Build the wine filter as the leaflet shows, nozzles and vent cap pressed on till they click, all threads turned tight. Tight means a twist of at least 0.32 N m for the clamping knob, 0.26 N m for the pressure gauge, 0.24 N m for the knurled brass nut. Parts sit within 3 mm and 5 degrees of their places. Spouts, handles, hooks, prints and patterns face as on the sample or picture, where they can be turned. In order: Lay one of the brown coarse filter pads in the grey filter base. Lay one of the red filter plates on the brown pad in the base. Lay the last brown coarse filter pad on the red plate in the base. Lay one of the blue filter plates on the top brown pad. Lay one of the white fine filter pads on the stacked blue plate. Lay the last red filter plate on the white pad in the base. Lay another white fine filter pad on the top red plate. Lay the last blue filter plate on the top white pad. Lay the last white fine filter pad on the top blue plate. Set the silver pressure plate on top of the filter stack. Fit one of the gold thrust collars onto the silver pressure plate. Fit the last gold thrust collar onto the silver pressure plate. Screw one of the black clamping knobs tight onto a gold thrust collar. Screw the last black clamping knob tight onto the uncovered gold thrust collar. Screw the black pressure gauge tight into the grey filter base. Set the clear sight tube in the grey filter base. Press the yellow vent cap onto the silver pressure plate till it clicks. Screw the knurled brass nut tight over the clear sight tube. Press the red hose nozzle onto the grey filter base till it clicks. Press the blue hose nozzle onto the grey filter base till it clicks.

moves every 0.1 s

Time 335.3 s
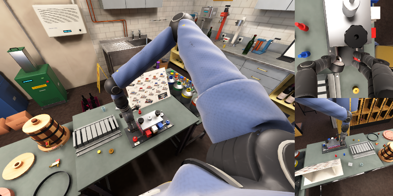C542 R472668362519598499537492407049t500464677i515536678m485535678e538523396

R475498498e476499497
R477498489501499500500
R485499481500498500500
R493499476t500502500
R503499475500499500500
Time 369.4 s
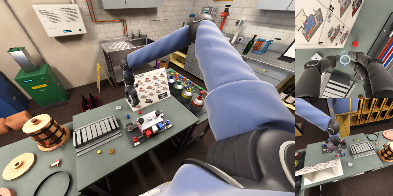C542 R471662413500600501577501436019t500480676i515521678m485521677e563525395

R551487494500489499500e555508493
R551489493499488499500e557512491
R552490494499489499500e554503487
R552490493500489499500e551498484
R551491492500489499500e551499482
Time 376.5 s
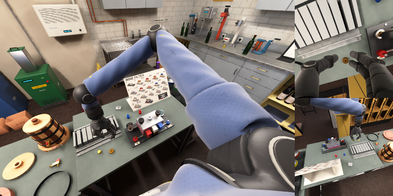C542 R431666338501600500599499513031t500472676i515526678m485526678e510535393

R466519465500497501500e456518488
R469518469500498501500e460517487
R479518478e473517491
R489517488500499501500
R496510495
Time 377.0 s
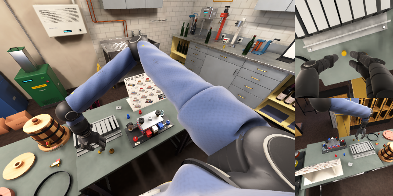C542 R418677325501600500599499516032t500472676i515526678m485526678e491545387

R500503498
hold
hold
hold
R499508498
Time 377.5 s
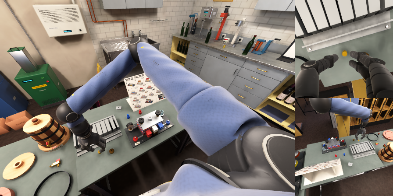C542 R417679324500600500599500517032t500472676i515526678m485526678e490546387

R499518498
R499520498
R499516499
R500511499
R501505499
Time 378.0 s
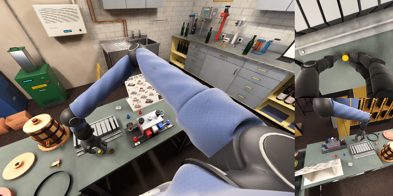C542 R417688324500600500599500517032t500472676i515526678m485526678e489553387

R500501498
hold
Rt500504500i500496500m500497500
Ri500495500m500496500
Rt500504500m500496500
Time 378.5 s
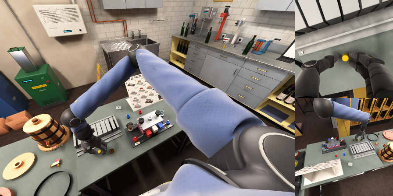C542 R417688324500600500599500517027t500475676i515523678m485524678e489553387

R500499499t500504500i500495500m500496500
Rt500504500i500495500m500496500
Rt500504500i500495500m500496500
Rt500504500i500495500m500496500
Rt500504500i500495500m500496500
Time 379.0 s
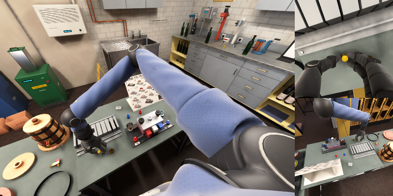C542 R417688324500600500599500517014t500481676i515517678m485519678e489553387

Rt500504500i500495500m500496500
Rt500501500i500499500m500496500
Rt500499500m500496500
Rm500495500
Rt500512495i500490496m500493497
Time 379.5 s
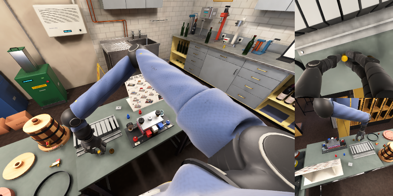C542 R417688324500600500599500517011t500481677i515515678m485514678e489553387

Rt500522490i500484493m500488494
R500498499t500516494i500488496m500492496
R500491499t500516493i500488495m500490495
R500484499t500518492i500485494m500487494
R503481500500501500500t500519491i500484493m500485494
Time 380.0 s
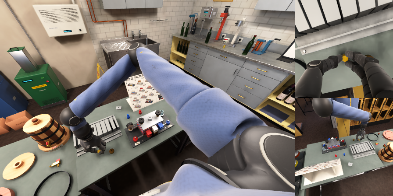C542 R417685324500600500599500517005t500485675i515512678m485513677e490551387

R507480503500502500500
R517478509500504500500e523482509
R528476514500506499500i500484493
R535474519500507499500t500520490i500483492m500485493
R538473521500508500500t500523488i500481491m500482492
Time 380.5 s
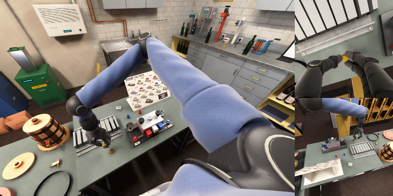C542 R429672331500600500600500508004t500486675i515512677m485513677e504540392

R539473522500509500500t500526486i500478490m500480490
R539473521500509499500t500527486m500478490e552479510
R538472520500508499500i500484493m500477489e552478507
R538472520500508499500i500487493e555481505
R539474521500509499500t500519489i500485493m500486493e556483502
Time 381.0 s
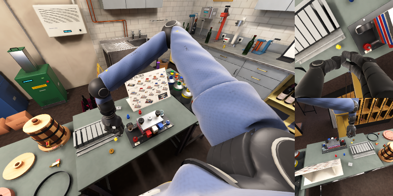C542 R451658343499600500600501491000t500496671i515503674m485504674e534530397

R538474521500508499500t500493505i500505504m500505504e557484500
R523484512500505499500t500495505i500504504m500503504
R506495503i500503503m500501503
Rt500502499i500498499m500498499
Rt500516492i500487494m500487494
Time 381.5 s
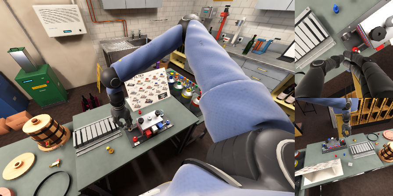C542 R461651349500600500599500483000t500491676i515506677m485507678e548525397

Rt500526485i500479489m500480489
Rt500523487i500481491
Rt500517491i500486494m500487494
Rt500510494i500492496m500492496
Rt500504497i500496498m500497498
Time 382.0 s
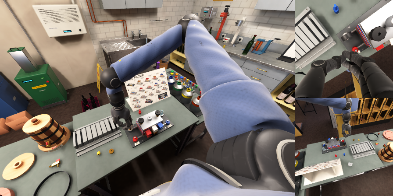C542 R461651349500600500599500483000t500495674i515504676m485504676e548525397

Rt500499500i500501500m500501500
Rt500497501i500502501m500503501
Ri500502501
hold
hold
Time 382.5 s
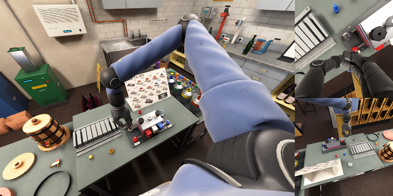C542 R461651349500600500599500483000t500492675i515505677m485507677e548525397

hold
hold
Rt500503499i500497499m500497499
Rt500515493i500488495m500488495
Rt500520489i500484492m500484492
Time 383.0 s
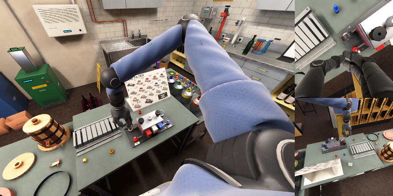C542 R461651349500600500599500483000t500493675i515504677m485505676e548525397

Rt500513493i500490495m500489495
Rt500506497i500495498m500495498
Rt500500499i500500499m500500501
Rt500497501i500503501m500503501
Rt500497501
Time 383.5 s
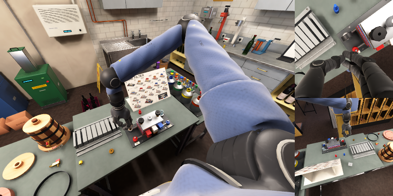C542 R461651349500600500599500483000t500493674i515505677m485505677e548525397

hold
hold
Rt500503499i500497499m500497499
Rt500515493i500488495m500488495
Rt500525486i500480490m500480490
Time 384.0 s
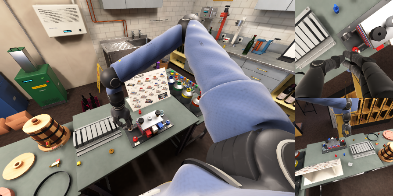C542 R461651349500600500599500483000t500493674i515505677m485505677e548525397

Rt500521488i500483491m500483492
R499499498t500515491i500488493m500488494
R493501494500502500500t500505495i500497497m500497497
R484504488500504500500t500483501i500519502m500518502
R474508481500506500500t500470503i500530503m500529503
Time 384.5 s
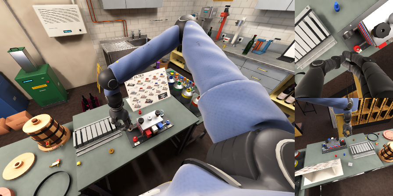C542 R458652347500600500598500480000t500493672i515506676m485506676e543526397

R467511476500507500500t500464504i500536503m500535503
R463512473500508500500t500474502i500526501m500526501e451511496
R462513472500509500500i500514499e450511494
R462513471501509501500t500495500i500505499m500505499
R462513472501509501500t500499500
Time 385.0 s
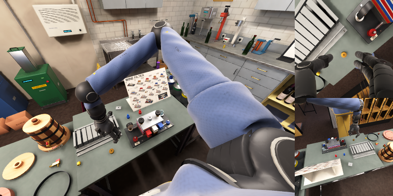C542 R438659333500600500594500465064t500456677i515543678m485542679e515532394

R462513472500509500500
R461513472500508501500t500501500i500499500e457515488
R461513472500508501500e458515486
R462513472500509501500e459517484
R462513472500509501500e459517482
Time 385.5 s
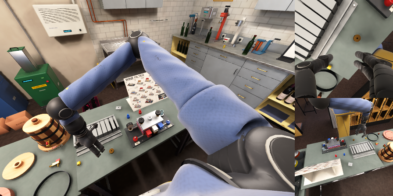C542 R417667318500600500586500449063t500456677i515542678m485542678e488540386

R462513472500509500500
R462512473500508501500
R464513474500508501500
R471509479501507501500
R479507484501505501500
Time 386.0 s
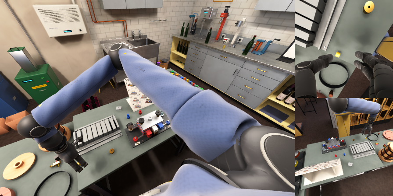C542 R398675305501600500577500436063t500456677i515542678m485542678e468550375

R488503491
hold
R500499499
hold
hold
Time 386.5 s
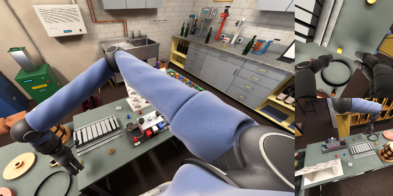C542 R394676303500600500576500435063t500456677i515542678m485542678e465551373

R503507501
R505514504
R505516505
R503515504
R502514501
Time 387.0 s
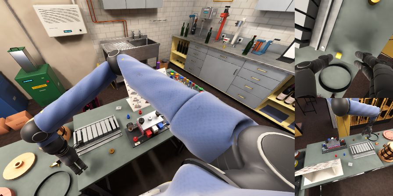C542 R396683305500600500576500435063t500456677i515542678m485542678e467556374

R501513499e499508499
R501509497
R501503495500500500500
R502499494
R503497495
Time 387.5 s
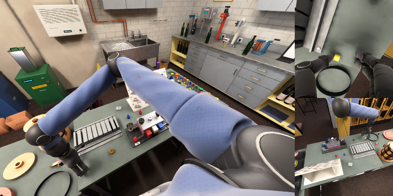C542 R397688304500600500576500435063t500456677i515542678m485542678e466559373

R503496495
R503495495
R502496494
R502497494
R503497493
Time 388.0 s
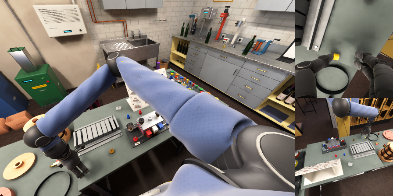C542 R399686301500600500576500435063t500456677i515542678m485542678e466558373

R503497493
R503498493
R503498494
R502496495
R501492496
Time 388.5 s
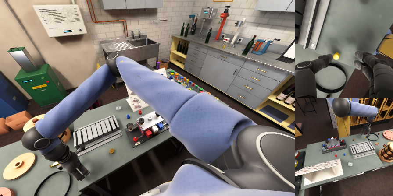C542 R400685299500600500576500435063t500456677i515542678m485542678e465558373

R500488497
R498487499
R493489504
R488493508
R485496509
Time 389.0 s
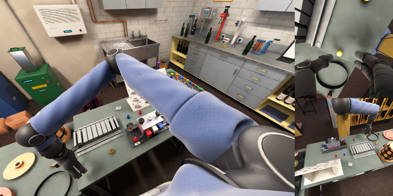C542 R397679300500600500576500435063t500456677i515542678m485542678e465554373

R485498508
R491498504
hold
R500499499
hold
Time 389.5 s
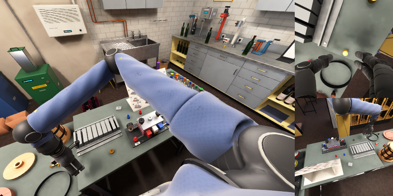C542 R394679303500600500576500435063t500456677i515542678m485542678e465554373

hold
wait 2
R500499499500498500500t500508500i500491500m500492500
R499499499500495500500t500512500i500488500m500488500
R498498499500492500500t500512500i500488500m500488500
R498499499500490500500t500501500i500499500m500499500e498494498
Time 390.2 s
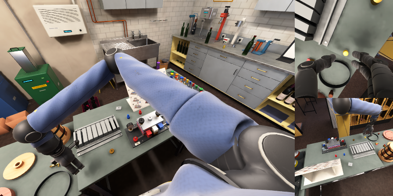C542 R393679303500600500580500441043t500467677i515532678m485532678e465553372

R499499499500491500500t500509498i500493499m500494499
R499499499500494500500t500504500i500496500m500497500
R499499500500497500500i500495500m500495500
R500500499t500505499i500495499m500496499
Rt500516494i500487496m500487496
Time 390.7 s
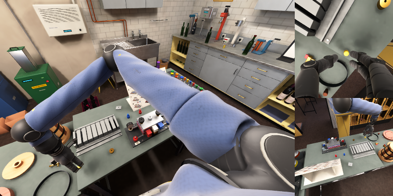C542 R393677303500600500586500449031t500473676i515526678m485527678e464549372

Rt500500501i500501500m500499500
Rt500495502i500504501
hold
Rt500496501m500503501
hold
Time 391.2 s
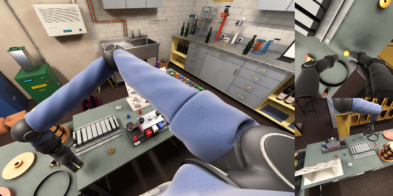C542 R393677303500600500586500449031t500473677i515526678m485526678e464549372

R500501499
R501509498
R503517497
R503519497
R502516498
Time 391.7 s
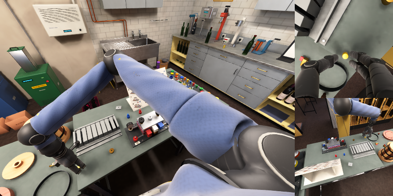C542 R394685303500600500586500449031t500472677i515526678m485526678e464554372

R501511499
R500505499
R500502498
R500500498
hold
Rt500504500i500497500m500496500
